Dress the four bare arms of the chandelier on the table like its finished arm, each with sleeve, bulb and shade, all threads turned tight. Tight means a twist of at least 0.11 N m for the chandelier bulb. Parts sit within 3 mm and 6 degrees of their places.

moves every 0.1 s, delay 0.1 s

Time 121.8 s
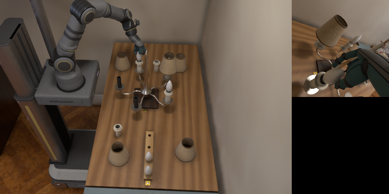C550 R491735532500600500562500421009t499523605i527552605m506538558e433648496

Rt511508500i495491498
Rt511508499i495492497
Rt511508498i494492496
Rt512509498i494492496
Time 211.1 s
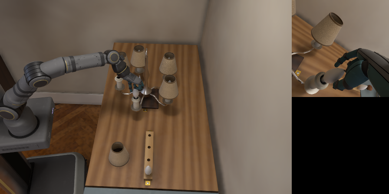C550 R488734462501600502593500463015t499520605i525557605m505538559e392680432

Rt505511500i496489498
Rt510513499i493488497
Rt511508499i494491497
hold
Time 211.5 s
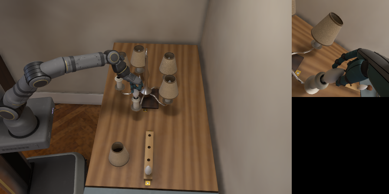C550 R488734462501600502593500463004t499528605i526550605m505538559e392680432

Rt511507499i494492497
Rt511508498i494492496
Rt512509498i493492496
Rt512510497i493492496
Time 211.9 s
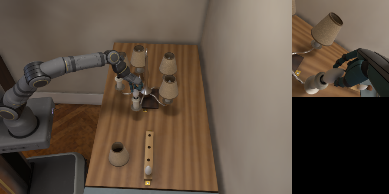C550 R488734461501600502593500463007t501525605i523552605m505538559e392680432

Rt512511497i494491496
Ri495490497
Rt509513497i497489497
Rt503500499i496502500
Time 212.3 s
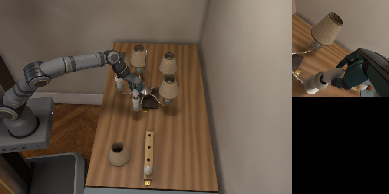C550 R488734461501600502593500463013t509521605i515555605m505538559e392680432

Rt502497499i498504499
Rt501496499i499505499
Rt497497500i503503500
Rt491500500i509500500
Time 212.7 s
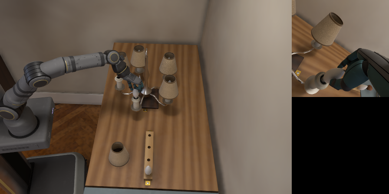C550 R488734462501600502593500463017t511519604i513558604m505538559e392680432

Rt486505500i513496500
Rt486508500i513493500
Rt493509500i507492500
Rt502511500i500490499
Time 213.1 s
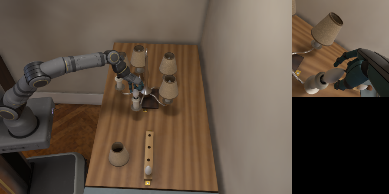C550 R488734462501600502593500463012t497522605i527556605m505538559e392680432

Rt509513499i494488497
Rt510512499i493488497
Rt511507500i494492498
Ri494492497
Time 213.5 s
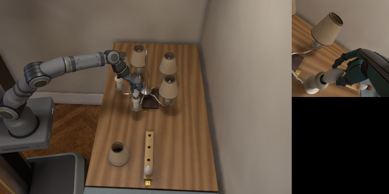C550 R488734462501600502593500463003t499528604i526550605m505538559e392680432

Rt512506499i494493497
Rt512507498i494492496
Rt512509497i493492496
Rt512510497
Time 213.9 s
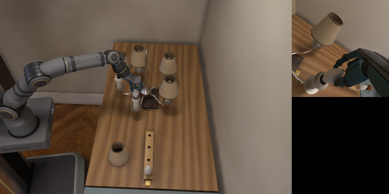C550 R488734461501600502593500463009t503524605i522552605m505538559e392680432

Ri494491496
Rt510512497i496490497
hold
Rt503498499i498503500
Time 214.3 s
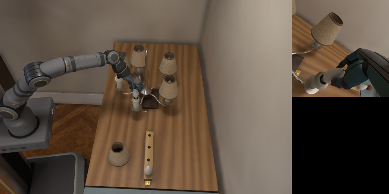C550 R488734461501600502593500463013t510521605i514555605m505538559e392680432

Rt501496499i499506500
Rt499496499i501505500
Rt494499500i506502500
R500500499t488503500i512497500
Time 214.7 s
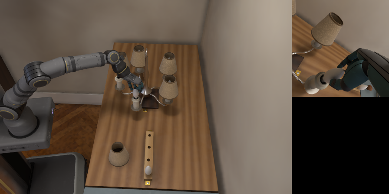C550 R488734462501600502593500463019t511518604i514560605m505538559e392680432

Rt486507500i514494500
Rt490508500i510493500
Rt498509500i502491499
Rt506512500i495489498
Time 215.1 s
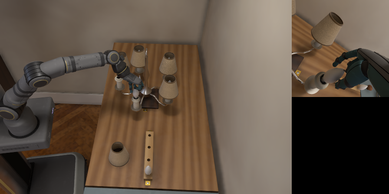C550 R488734461501600502593500463012t498522605i527555605m505538559e392680432

Rt510513499i493487496
Rt510508500i494491498
Rt510507499i494492497
Rt511506499
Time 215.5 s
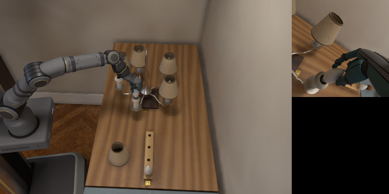C550 R488734461501600502593500463004t500528605i525550605m505538559e392680432

Rt511507498i494492496
Rt512508498i494492496
Rt512510497i494492496
Rt511511497i494491497
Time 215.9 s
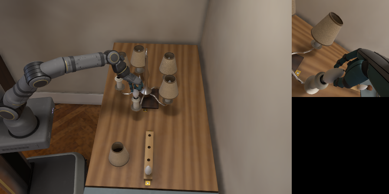C550 R488734461501600502593500463010t504523605i521553605m505538559e392680432

Rt510512496i495490496
hold
Rt503499500i497502500
Rt502496500i499505500
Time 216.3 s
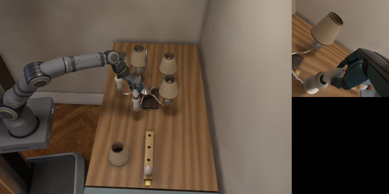C550 R488734461501600502593500463013t511521605i514555605m505538559e392680432

Rt501496500i500505500
Rt497498500i504503500
Rt490501500i510499500
Rt485505500i513495500
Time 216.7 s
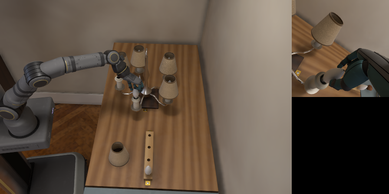C550 R488734462501600502593500463019t511518605i514560605m505538559e392680432

Rt487508499i512493500
Rt494509499i505492499
Rt503511499i498490498
Rt509513499i493488497
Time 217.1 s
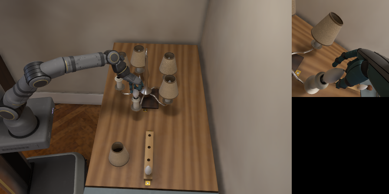C550 R488734461501600502593500463008t497525604i528552604m505538559e392680432

Rt511508500
hold
Rt511506499i495492497
R500501500t511507499i494492497
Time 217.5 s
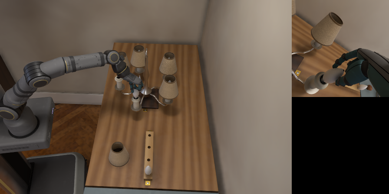C550 R488734461501600502593500463004t500527605i525551605m505538559e392680432

Rt511507498i493492496
Rt512508497i493492496
Rt512510497i494491496
Rt512511497i495490497
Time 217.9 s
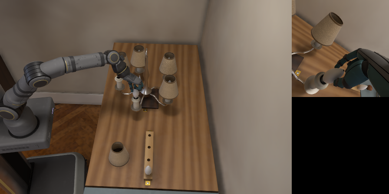C550 R488734461501600502593500463010t504523604i519554605m505538559e392680432

hold
Rt504500500i496501500
Rt502497500i498504500
Rt501495500i499505500
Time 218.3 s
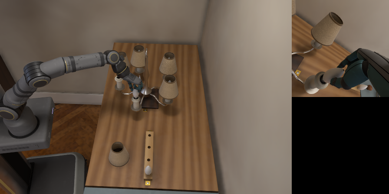C550 R488734461501600502593500463014t511521605i513556605m505538559e392680432

Rt499497500i502504500
Rt493499500i508501500
Rt487504500i513496500
Rt486507500i514493500
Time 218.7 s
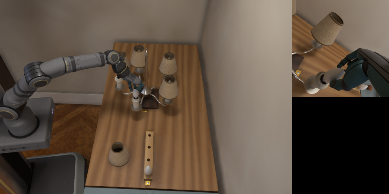C550 R488735462501600502593500463019t508518605i517560605m505538559e392680432

Rt491509499i508492499
Rt500510500i501491499
Rt507513499i494489497
Rt510512499i493488497
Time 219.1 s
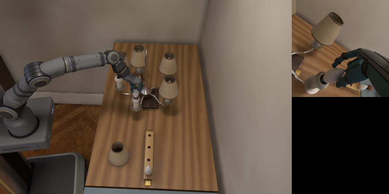C550 R488735462501600502593500463005t498527605i527551604m505538559e392680432

Rt510507500i494492498
Rt511506499i495492497
Ri494492497
Rt512508498i494492496
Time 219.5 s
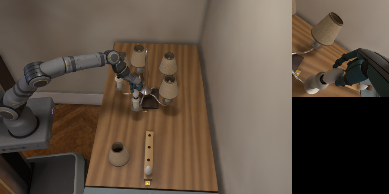C550 R488734461501600502593500463005t500527605i524551605m505538559e392680432

Ri494492496
Rt512510497i494491496
Rt511511497i494491497
Rt511512496
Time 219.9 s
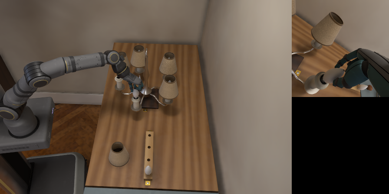C550 R488735461501600502593500463011t506523605i518554605m505538559e392680432

Ri497489497
Rt503499500i497502500
Rt501496500i498505500
Rt499496500i500505500
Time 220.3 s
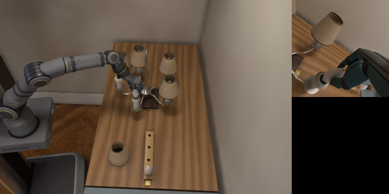C550 R488735461501600502593500463014t511520605i513556605m505538559e392680432

Rt495498500i505503500
Rt489502500i511499500
R500500499t486506500i514494500
Rt488508499i511492499
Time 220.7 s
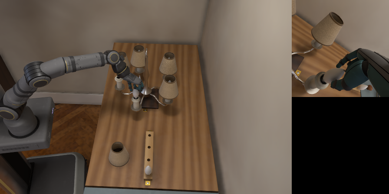C550 R488735462501600502593500463018t504518605i520560605m505538559e392680432

Rt496509499i504491499
Rt505512499i497490498
Rt510513499i493488497
Rt511507500i494491498
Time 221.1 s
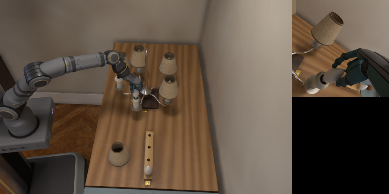C550 R488735462501600502593500463004t498528604i526550604m505538559e392680432

hold
Rt511506500i495492497
Rt511507498i494492496
Rt511508498i493492496
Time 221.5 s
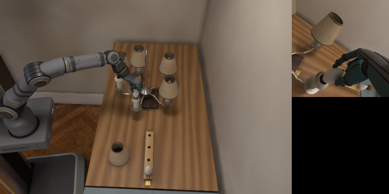C550 R488734461501600502593500463006t501526605i524551605m505538559e392680432

Rt512509497i493492496
Rt512510497i494491496
Ri495490496
Rt509512497
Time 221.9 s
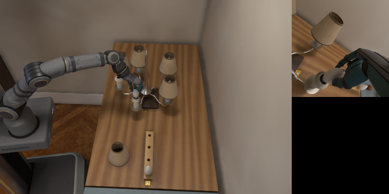C550 R488735461501600502593500463012t508522605i517555605m505538559e392680432

Rt504500500i497501500
Rt502497499i499504500
Rt501496499i500505500
Rt497497499i503504500
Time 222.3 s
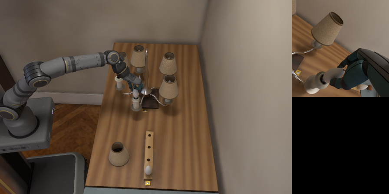C550 R488735462501600502593500463016t511520605i513558605m505538559e392680432

Rt491500500i508500500
Rt486504500i513496500
Rt486507500i513493500
Rt493509500i507492500
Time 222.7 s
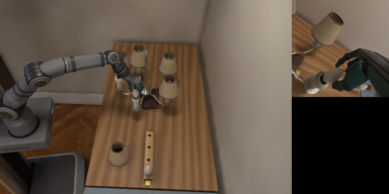C550 R488735462501600502593500463016t501519605i523558605m505538559e392680432

Rt502511500i500490499
Rt509513499i494488497
Rt510512499i493488496
Rt510507500i494492497
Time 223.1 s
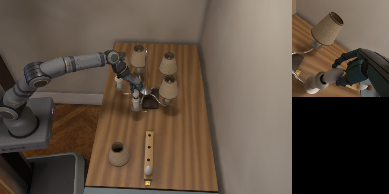C550 R488735462501600502593500463003t499528604i526550605m505538559e392680432

Rt510506499i494492497
Rt511506499i493492497
Rt512507498i494492496
Rt512509497i494492496
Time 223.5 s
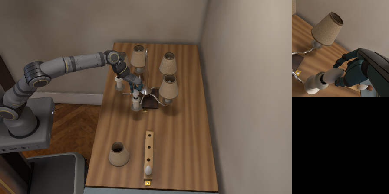C550 R488735462501600502593500463007t501525605i523552605m505538559e392680432

Rt512510497i494491496
R500500500t511511497i494491497
Rt510512497
Ri498489497
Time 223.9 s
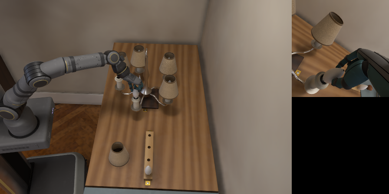C550 R488735461501600502593500463012t509522605i515555605m505538559e392680432

Rt502498500i498503500
Rt501495500i499505500
Rt499496500i501505500
Rt494498500i506502500
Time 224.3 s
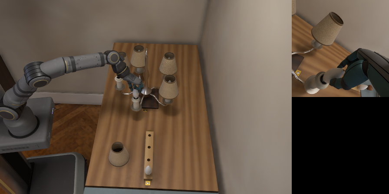C550 R488735462501600502593500463016t511520605i513558605m505538559e392680432

R500500499t488503500i512498500
Rt486507499i514494500
Rt490508499i510492499
Rt498510500i502491499
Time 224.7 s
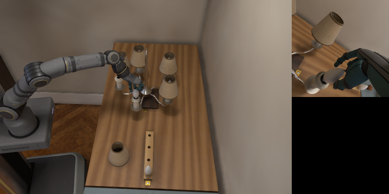C550 R488735462501600502593500463014t499521605i526557605m505538559e392680432

Rt505512500i495489498
Rt510513499i493488497
Rt510508500i494491498
Rt511506499i495492497
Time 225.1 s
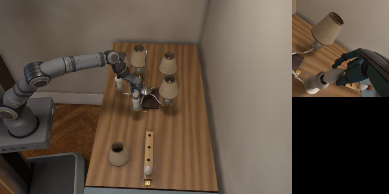C550 R488735462501600502593500463003t499528605i525550605m505538559e392680432

Ri494492497
Rt511507498i494492496
Rt511509497i493492496
Rt511510497i493492496
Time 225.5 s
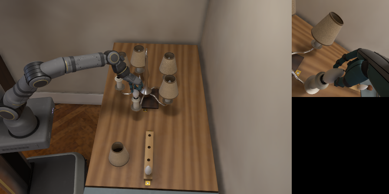C550 R488735461501600502593500463008t502524605i522552605m505538559e392680432

Rt511511497
Rt510512497i495490497
Rt509513497
Rt503499499i497502500
